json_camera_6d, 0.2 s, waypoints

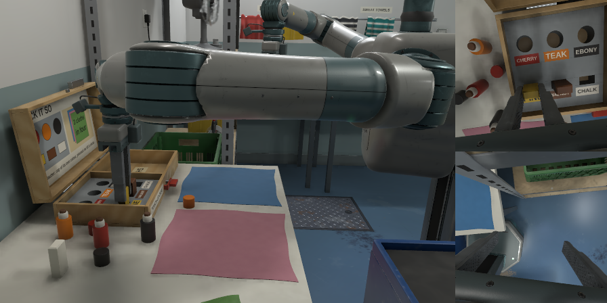R 143 -196 1285, -1 95 31, 28 -29 92, 128. L -237 93 876, -2 95 31, 4 -31 95, 29. Base. Camera 426, 1 -95 -31
{"right": {"position": [0.143, -0.196, 1.285], "rotation": [-0.960, -0.097, 0.261, 0.278, -0.291, 0.915], "gripper": 0.128}, "left": {"position": [-0.237, 0.093, 0.876], "rotation": [-0.999, -0.028, 0.028, 0.035, -0.306, 0.951], "gripper": 0.029}, "base": [0.000, 0.000, 0.000]}

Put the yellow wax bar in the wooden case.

{"right": {"position": [0.143, -0.196, 1.284], "rotation": [-0.960, -0.098, 0.261, 0.278, -0.291, 0.915], "gripper": 0.128}, "left": {"position": [-0.236, 0.098, 0.877], "rotation": [-0.999, -0.024, 0.038, 0.044, -0.308, 0.950], "gripper": 0.025}, "base": [0.000, 0.000, -0.001]}
